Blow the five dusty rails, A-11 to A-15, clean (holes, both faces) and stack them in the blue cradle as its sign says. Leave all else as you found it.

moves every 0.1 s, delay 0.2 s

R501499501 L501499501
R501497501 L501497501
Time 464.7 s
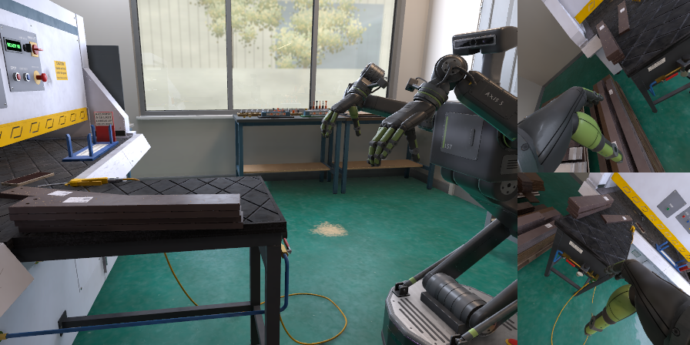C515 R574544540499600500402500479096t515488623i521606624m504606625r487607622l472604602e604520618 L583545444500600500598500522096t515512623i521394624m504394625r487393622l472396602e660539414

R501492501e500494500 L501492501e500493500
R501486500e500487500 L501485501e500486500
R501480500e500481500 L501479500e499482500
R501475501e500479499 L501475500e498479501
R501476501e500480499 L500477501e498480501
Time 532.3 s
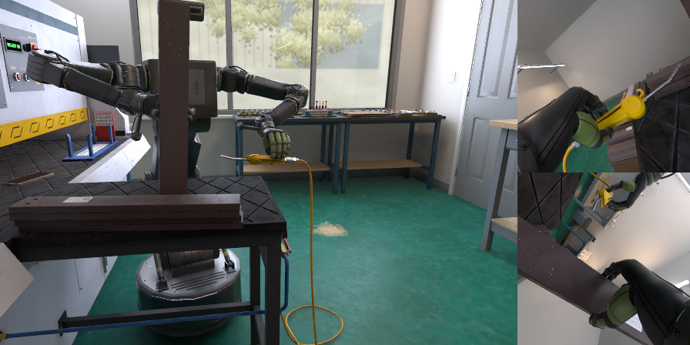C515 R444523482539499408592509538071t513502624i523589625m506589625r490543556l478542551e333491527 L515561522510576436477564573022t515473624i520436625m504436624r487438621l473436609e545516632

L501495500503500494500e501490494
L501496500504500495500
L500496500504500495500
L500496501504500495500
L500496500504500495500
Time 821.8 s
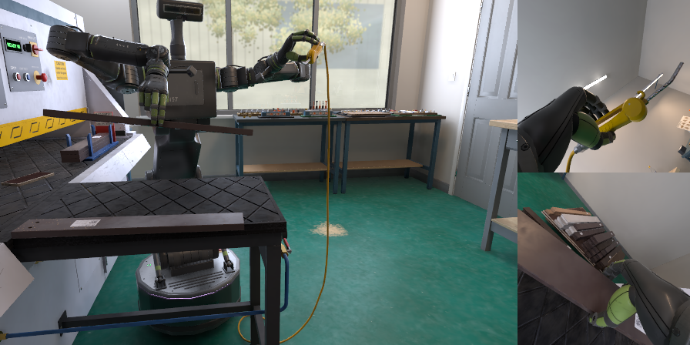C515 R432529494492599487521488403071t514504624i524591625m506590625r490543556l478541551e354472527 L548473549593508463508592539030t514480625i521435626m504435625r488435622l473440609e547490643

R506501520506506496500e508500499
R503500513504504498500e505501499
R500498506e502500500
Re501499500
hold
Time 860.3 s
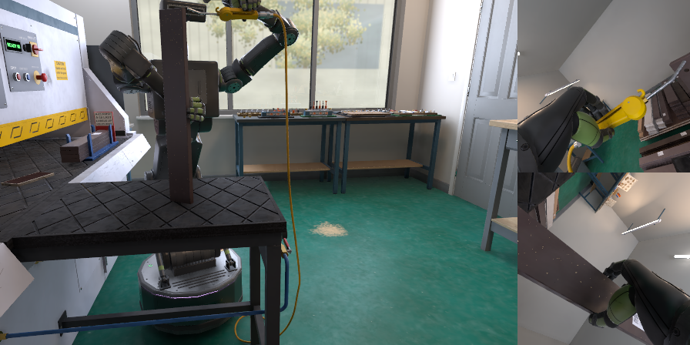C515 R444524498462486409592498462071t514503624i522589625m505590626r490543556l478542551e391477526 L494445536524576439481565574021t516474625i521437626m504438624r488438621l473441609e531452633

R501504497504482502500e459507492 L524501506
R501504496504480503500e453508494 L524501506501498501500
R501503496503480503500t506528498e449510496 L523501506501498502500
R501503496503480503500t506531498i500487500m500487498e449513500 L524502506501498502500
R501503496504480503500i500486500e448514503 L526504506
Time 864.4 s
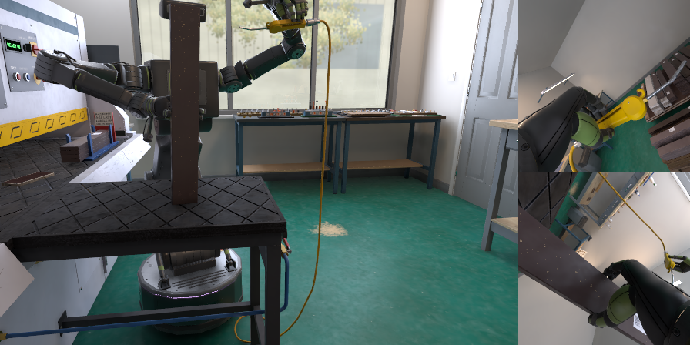C515 R449523491539494408592507539071t514503624i523589626m506589625r490543556l478542551e339490528 L529455535532582452484555582021t515474625i521437626m504438624r488438621l473441609e540464640

L497502500502500498500
L496501500
L496501499501500498500e498496499
L497502499
L497501500501499498500
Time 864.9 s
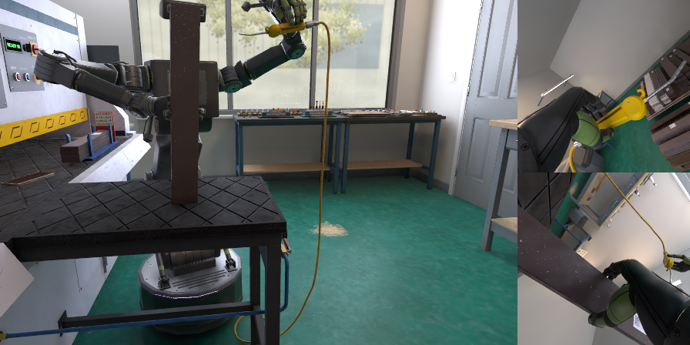C515 R449523491539494408592507539071t514503624i523589626m506589625r490543556l478542551e339490528 L528457535534582454486553584021t515474625i521437626m504438624r488438621l473441609e540463640

L497501500502499498500
L497501500502500498500
L497501500501500498500
L497502500501500498500
L497502500501500498500
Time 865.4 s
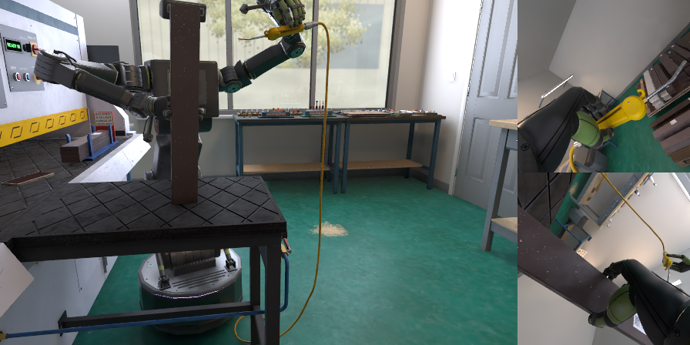C515 R449523491539494408592507539071t514503624i523589626m506589625r490543556l478542551e339490528 L527459535538582457488551585021t515474625i521437626m504438624r488438621l473441609e539463639

L497502500501500498500
L496501500501500498500
L496501499502499498500
L496501499
L497501500501500498500
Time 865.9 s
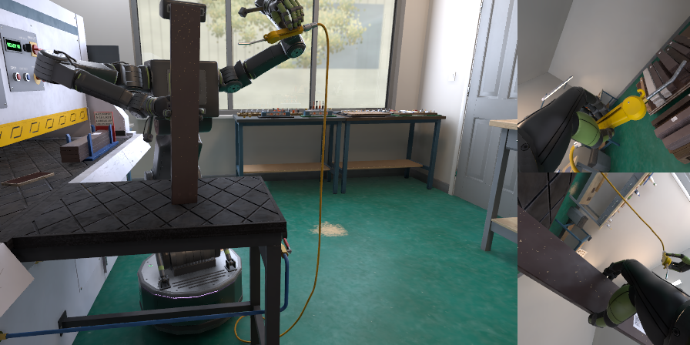C515 R449523491539494408592507539071t514503624i523589626m506589625r490543556l478542551e339490528 L527461534541581458490549586021t515474625i521437626m504438624r488438621l473441609e539462638

L497502500501500498500
L497502500501500498500
L497502500501500498500
L497502500502500498500
L496501499502500498500
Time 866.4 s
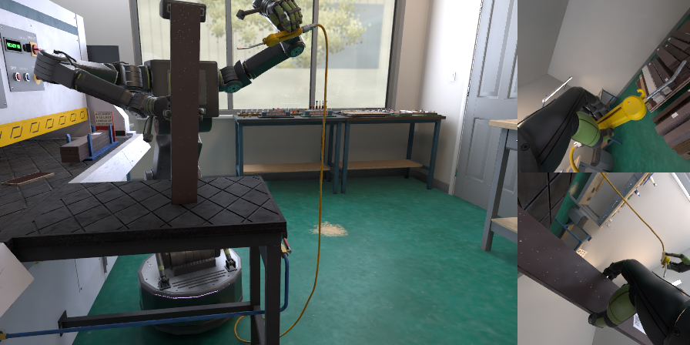C515 R449523491539494408592507539071t514503624i524589626m506589625r490543556l478542551e339490528 L526462534543581460492548588021t515474625i521437626m504438624r488438621l473441609e538462637

L495501499502499497500
L494501498502499497500
L493502498502500497500
L493502498503500496500
L492502498503499496500
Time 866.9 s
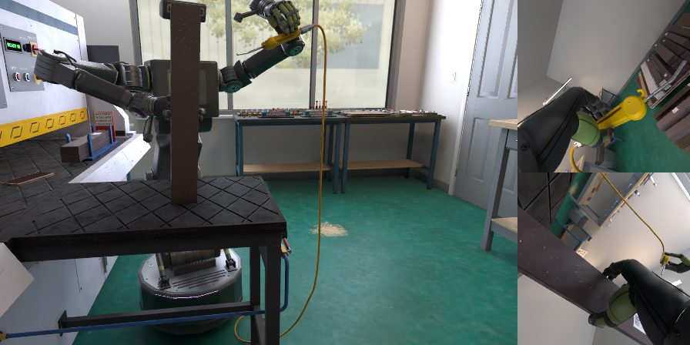C515 R449523491539494408592507539071t514503624i524589626m506589625r490543556l478542551e339490528 L524464533547580464494544589021t515474625i521437626m504438624r488438621l473441609e537461634

L492500498503499496500
L492501498503500496500
L493502497503500496500
L493502497502499496500
L493502498502499496500e493492494
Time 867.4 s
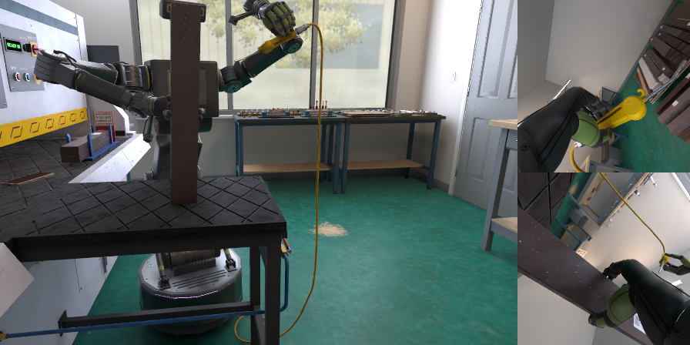C515 R449523491539494408592507539071t514503624i524589626m506589625r490543556l478542551e339490528 L521466532553578468497539592021t515474625i521437626m504438624r488438621l473441609e535458631

L493503499503500496500
L494505499502500497500
L495509499501499498500
L497512500
L498514500
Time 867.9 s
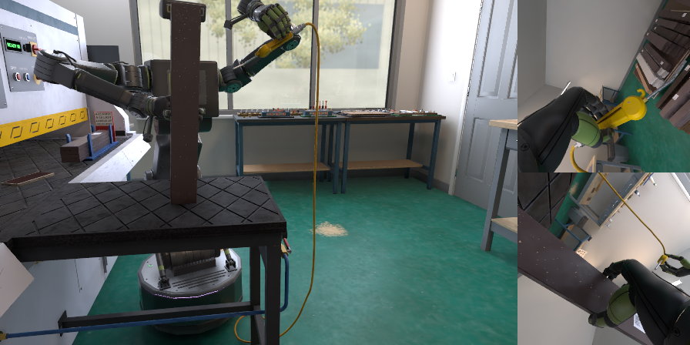C515 R449523491539494408592507539071t514503624i524589626m506589625r490543556l478542551e339490528 L518468531559576472498536593021t515474625i521437626m504438624r488438621l473441609e532456628

L499516501500500500500
L498519502499500501500
L498523502498500503500
L500532503495500507500e511517505
L501542505492499510500e515524509
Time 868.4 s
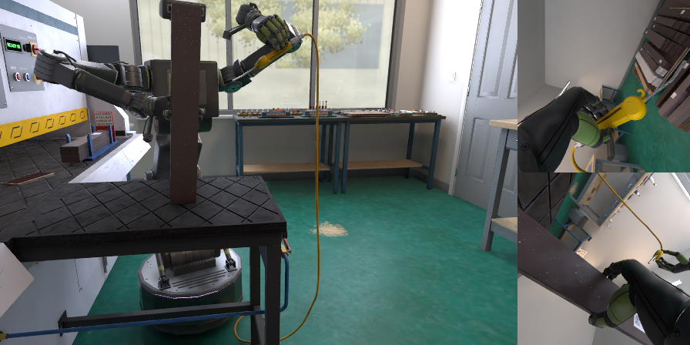C515 R449523491539494408592507539071t513503624i524589626m506589625r490543556l478542551e339490528 L517478530558576472498536593021t515474625i521437626m504438624r488438621l473441609e535461628

L502549506490499513500e517531510
Rt503533497i499485500 L502552506490499514500e517535511
L502553506489499514500e516538512
L501553506489499514500e514539513
Rt504535496i499483499m500484497 L501553506489499514500e512539514
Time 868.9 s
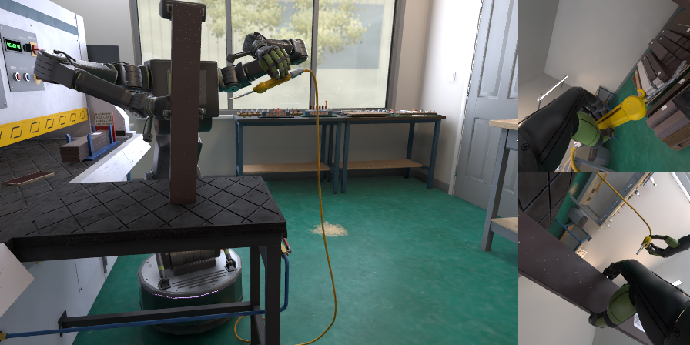C515 R449523491539494408592507539071t513503624i523589626m506589625r490543556l478542551e339490528 L518503532542581460488549586021t515474625i521437626m504438624r488438621l473441609e544477634

L501550506490499514500e508537512
L501529504494499509500
L500509501
L499498500499500500500
L498497500
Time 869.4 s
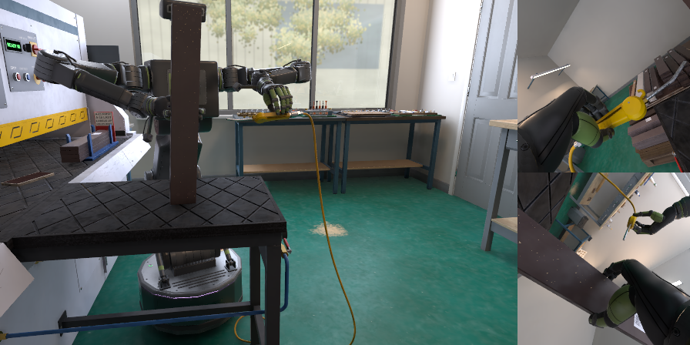C515 R449523491539494408592507539071t513503624i523588626m506589625r490543556l478542551e339490528 L519526534525581447476558578021t515474625i521437626m504438624r488438621l473441609e548492639

hold
hold
hold
Rt503534496i500484499
L499502501499499501500
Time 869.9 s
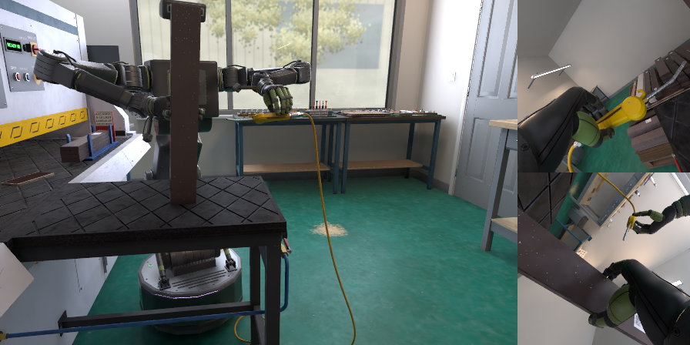C515 R449523491539494408592507539071t513503624i523588626m506589625r490543556l478542551e339490528 L519526534525581447477558578021t515474625i521437626m504438624r488438621l473441609e548492639

L500521502495499506500
L502543504491499511500
Rt503532497i500485499m500485498 L503552506490499513500e501536511
Rt503531497i500486499m500486498 L502549506490499513500e499531508
Rt503530497 L500535505492499510500
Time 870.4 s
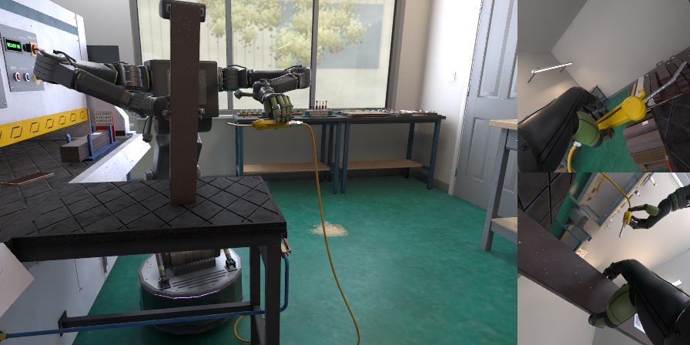C515 R449523491539494408592507539071t513502624i523588626m506588625r490543556l478542551e339490528 L519539534518578440470562572021t515474625i521437626m504438624r488438621l473441609e548503642

Rt503529498i499487500m500487498 L500523503495499507500
Rt503528498 L500508501
Rt503526499i500488500m501488499
Rm501489499 L498498500500500500500
Ri500489500 Lt505466487m500510495r500505498
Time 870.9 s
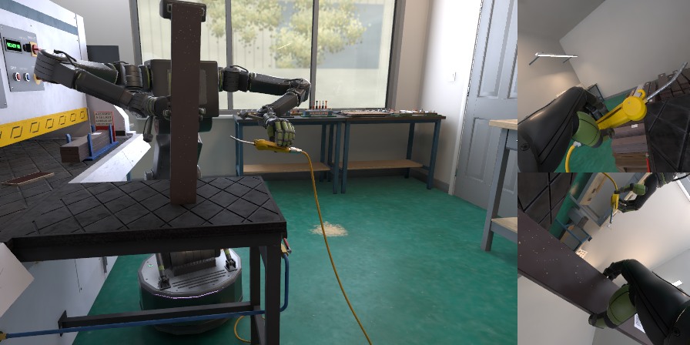C515 R449523491539494408592508539071t513502624i523588625m505588625r490543556l478542551e339490528 L520553535508574433461564566021t515474625i521437626m504437624r488438621l473441609e548511644

Rt502526499
hold
Rt502528499i500488500m500488499 L499498501
Rt503529498i500487500m500487498
Rt503530498i500486500m500486498
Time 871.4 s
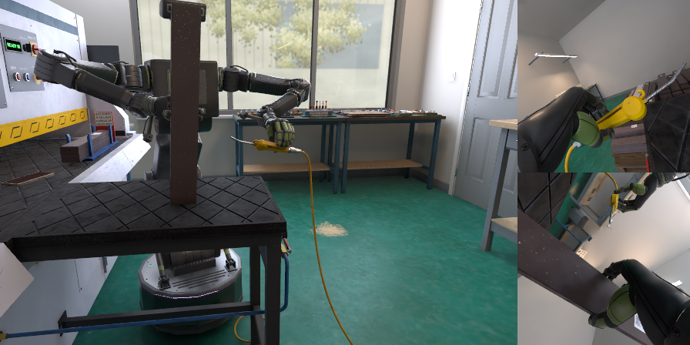C515 R449523491539494408592507539071t513502624i523588625m506588625r490543556l478542551e339490528 L519553535508574433461564566021t515474625i521437626m503438624r488439621l473441609e548511644

Rt503532497i500485499
hold
hold
Rt503531498i500486500
Rt503530498
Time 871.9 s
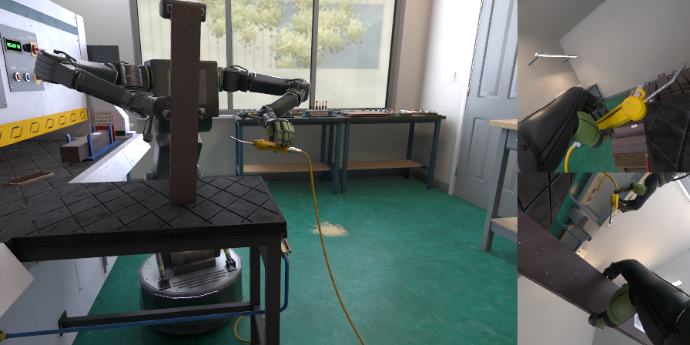C515 R449523491539494408592507539071t513502624i523588625m505588625r490543556l478542551e339490528 L519553535508574433461564566021t515474625i521437626m503438624r488439621l473441609e548511644

hold
hold
hold
Rt503531497
hold
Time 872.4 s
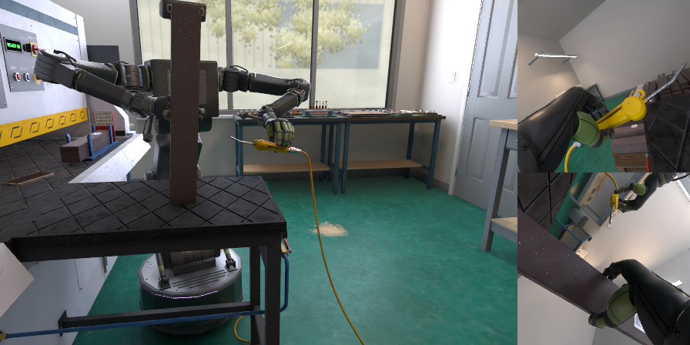C515 R449523491539494408592507539071t513502624i523588626m505588625r490543556l478542551e339490528 L519553535508574433461564566021t515474625i521437626m503438624r488439621l473441609e548511644

hold
hold
hold
Rt503529498
Rt502528498i500487499m500487498
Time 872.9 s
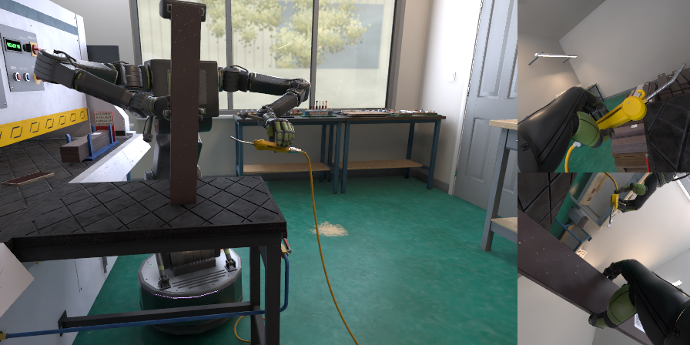C515 R449523491539494408592507539071t513502624i523589626m505589625r490543556l478542551e339490528 L519553535508574433461564566021t515474625i521437626m503438624r488439621l473441609e548511644

hold
Rt502527498
Ri500488500m501488499
Rt502525499i500489500m501489499 L499499500
Rt502524499 L499501500
L499505500499501500500
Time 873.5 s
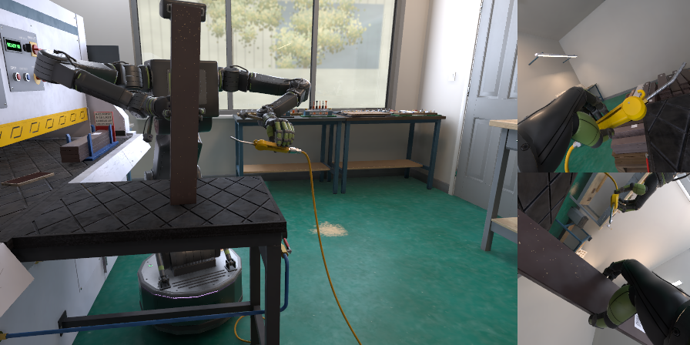C515 R449523491539494408592507539071t513502624i523588625m506589625r490543556l478542551e339490528 L519553535508574433461564566021t515474625i521437626m503438624r488439621l473441609e548511644

L498509499
L498512498499501500500
L497513498
L498512498500501500500
L498507499501501499500
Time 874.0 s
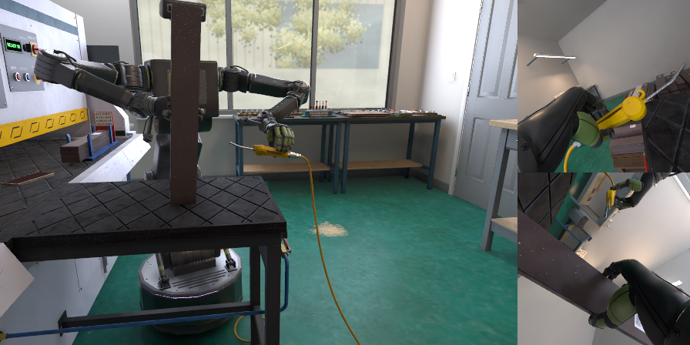C515 R449523491539494408592507539071t513502624i523588625m506589625r490543556l478542551e339490528 L519559534507573432463565566021t515474625i521437626m503438624r488439621l473441609e547514643

L499502500502501497500
L500498500503501496500
L500496500504501495500
L500496501504500495500e501492495
L500496501504500495500e501491494
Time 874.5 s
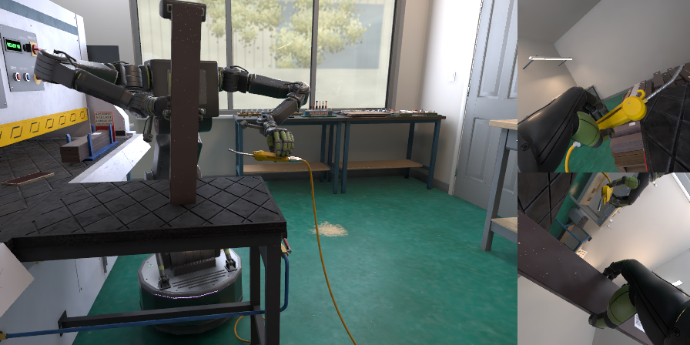C515 R449523492539494408592507539071t513502624i523588625m506589625r490543556l478542551e339490528 L519561534510575435468564570021t515474625i521437626m503438624r488439621l473441609e547514642

L501495500504500494500
L501495500504501494500
L500496500504501495500
Rt504524499 L500496500504500495500
L500495500504500495500
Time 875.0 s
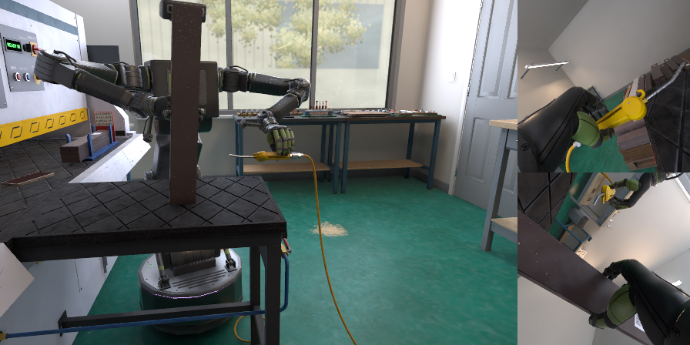C515 R449523492539494408592507539071t513502624i523588625m506589625r490543556l478542551e339490528 L520560534517579441475562575021t515474625i521437626m503438624r488439621l473441609e548510640

L501495500504500495500
L501496500504500495500
L500496500504500495500
L499496500504501495500
L497497499503500495500
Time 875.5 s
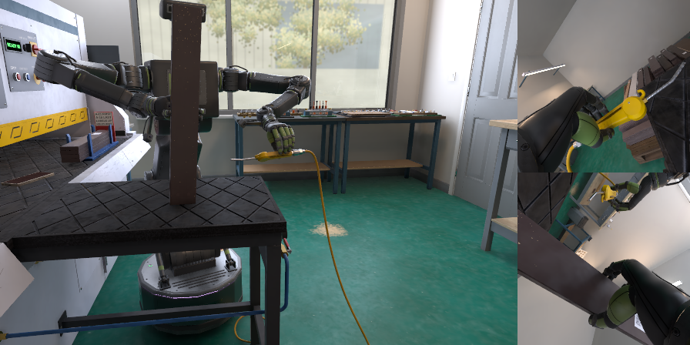C515 R449523492539494408592508539071t513502624i524588625m506589625r490543556l478542551e339490528 L521559534525581447481558580021t515474625i521437626m503438624r488439621l473441609e548507638

L495498498503500495500
L494498498504500495500
L494498498504499495500
L494499498503499495500
L494498497503500495500
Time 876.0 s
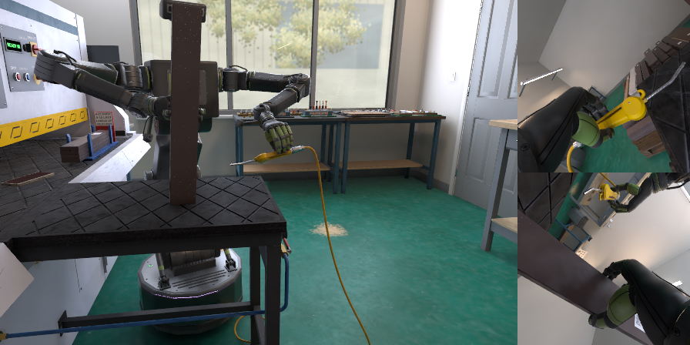C515 R449523492539494408592508539071t513502624i524588625m506589625r490543556l478542551e339490528 L520558533532582453487553583021t515474625i521437626m503438624r488439621l473441609e547505633

L494498497504500496500
L494498497504499496500e496494485
L494499498503499495500e496494485
L493499498503500495500t504466486m501509496r501504499
L493499498503500495500
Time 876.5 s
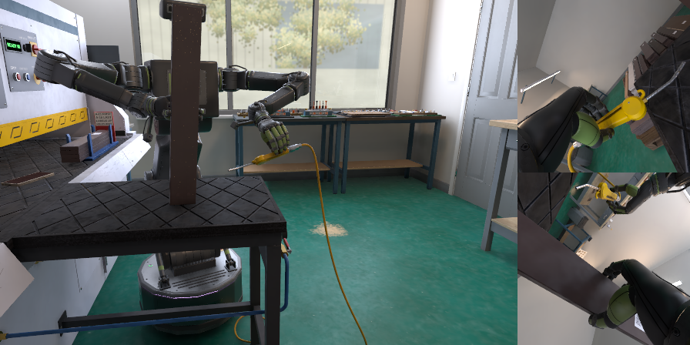C515 R449523492539494408592508539071t513502624i524588625m506589625r490543556l478542551e339490528 L517558532540582458491549587021t515474625i521437626m503438624r488439621l473441609e545503626

L494498497503500495500
L494498497504500495500
L494498498504499496500
L493499498503499496500
L494499498503500495500
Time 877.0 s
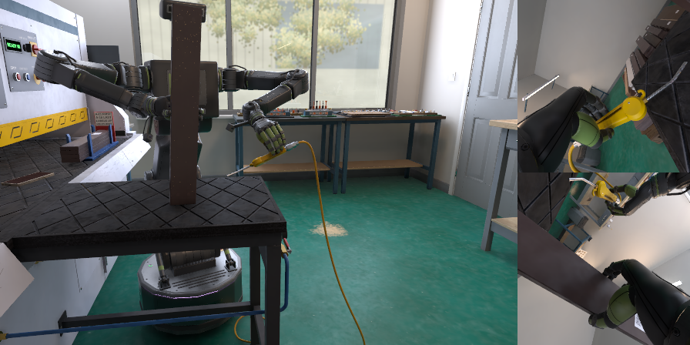C515 R449523492539494408592508539071t513502624i524588625m506589625r490543556l478542551e339490528 L515558531547581464495543590021t515474625i521437626m504438624r489438621l473441609e543501620

L494499496503500495500
L495498494503501496500
L498497488502504496500
L504495476499509497500
L508493465498513498500e498493496
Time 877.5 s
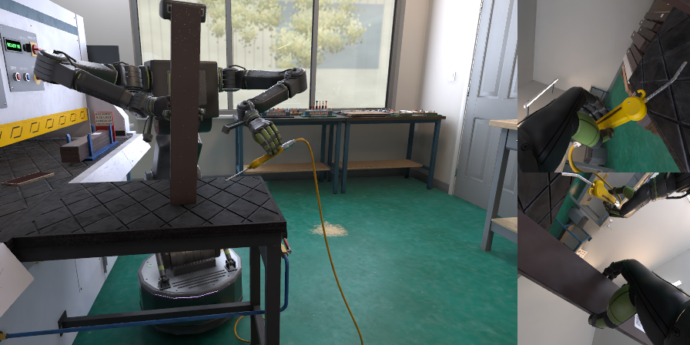C515 R449523492539494408592507539071t514502624i524589625m506589625r490543556l478542551e339490528 L513558527553578467501539592021t515474625i521437626m504438624r489438621l473441609e540500614

L512492459497517499500e498494496
L513491455496519499500e498497496
L514492455495519499500e496501492
L513491455495519500500e494505488
L512490456496518500500
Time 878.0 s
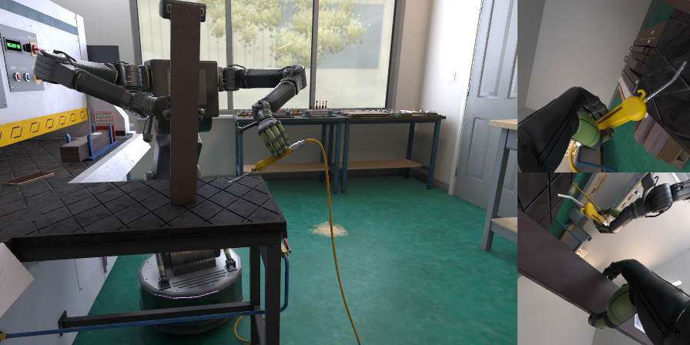C515 R449523491539494408592507539071t514502624i524589625m506589625r490543556l478542551e339490528 L519554504543574448530542585021t515474625i521437626m504438624r489438621l473441609e539498612

L510492462496516500500
L508494473497512500500
L505497485498507500500
Rt506524499m499489498
L499499500
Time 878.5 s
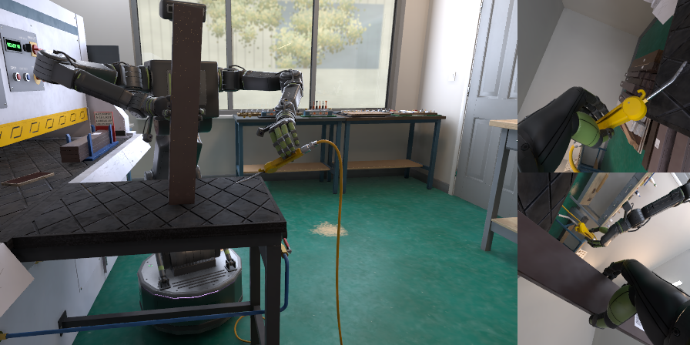C515 R449523491539494408592508539071t512502624i524588625m506589625r490543556l478542551e339490528 L524551486528571436551546573021t515474625i521437626m504438624r489438621l473441609e535503605

hold
hold
L499498500500500500500
hold
L499498501
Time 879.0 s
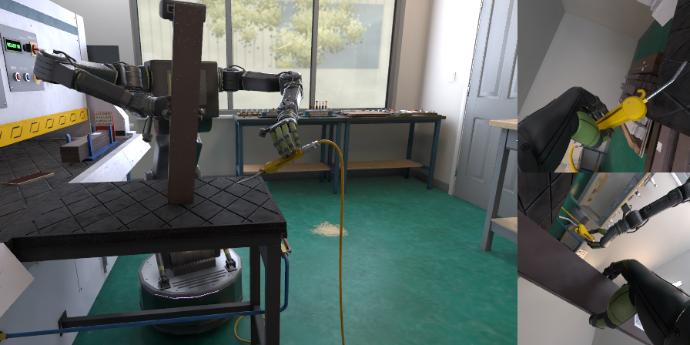C515 R449523491539494408592508539071t512502624i524588625m505589625r490543556l478542551e339490528 L524551485528571435551546573021t515474625i521437626m504438624r489438621l473441609e534504605

hold
hold
Rt507523499m500489499
Lt505466487
Ri499490500
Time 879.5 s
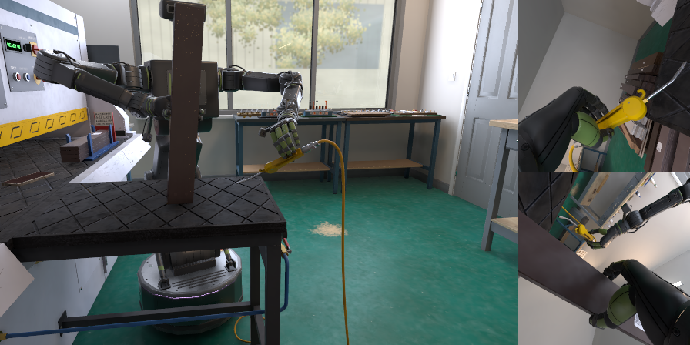C515 R449523491539494408592508539071t512502624i524588625m505589625r490543556l478542551e339490528 L524551485528571435551546573021t515474625i521437626m504438624r489438621l473441609e534504605

Rt508524500
hold
hold
Rt507526499i499489500m500488499
Rt507529498i499487500m500487498
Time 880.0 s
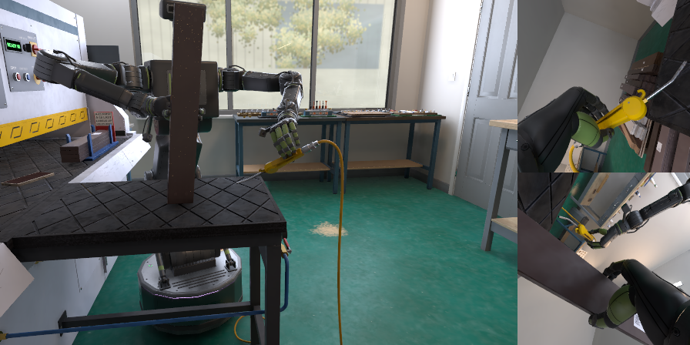C515 R449523491539494408592508539071t513502624i523588625m506589625r490543556l478542551e339490528 L524551485528571435551546573021t515474625i521437626m504438624r489438621l473441609e534504605

Rt507530498m500486498
hold
hold
hold
hold
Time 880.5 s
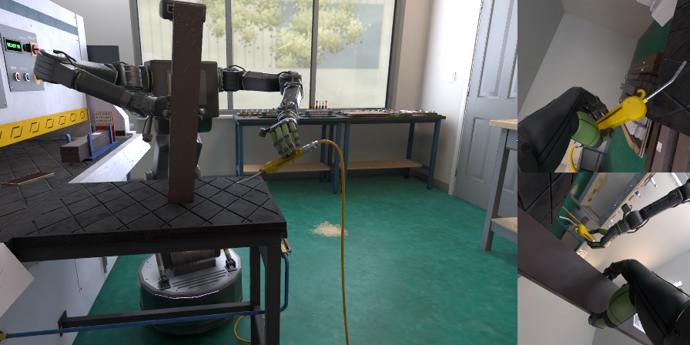C515 R449523491539494408592508539071t514502624i523588625m506588625r490543556l478542551e339490528 L524551485528571435551546573021t515474625i521437626m504438624r489438621l473441609e535504605

hold
hold
hold
L499497501
L500495501
L500491502499500501500
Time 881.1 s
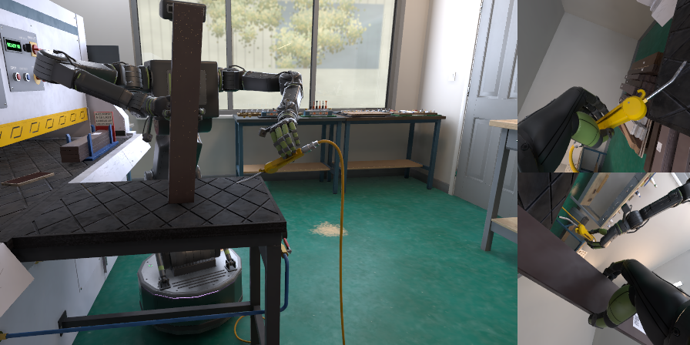C515 R449523491539495408592508539071t514502624i523588625m506588625r490543556l478542551e339490528 L524551485528571435551546573021t515474625i521437626m504438624r489438621l473441609e535504605

L501488503498499502500
Rt505529498i500487500m500487498 L501486503
L501486502499500502500
L501486502499500502500
L501487502498499502500
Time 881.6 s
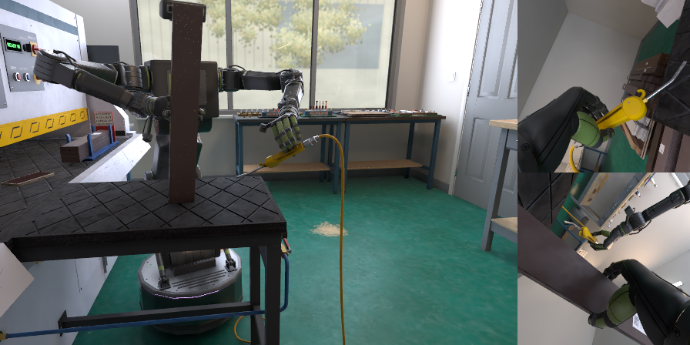C515 R449523491539495408592508539071t514502624i523588625m506588625r490543556l478542551e339490528 L524546486526570434550549572021t515474625i521437626m504438624r489438621l473441609e536501606

L501487503
L501487503499500501500
L501485502498500502500
L501486502
L501487502499499502500
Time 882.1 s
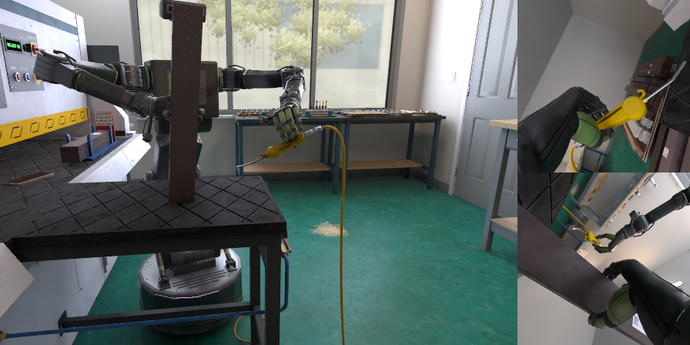C515 R449523491539495408592508539071t514502624i523588625m506588625r490543556l478542551e339490528 L525539487525569432548552571021t515474625i521437626m504438624r489438621l473441609e537498608

L501486502
L501486503498500501500
L501485503498500502500
L501486503t506466486m501509496r500505498
Rt504528498 L501486502499499502500
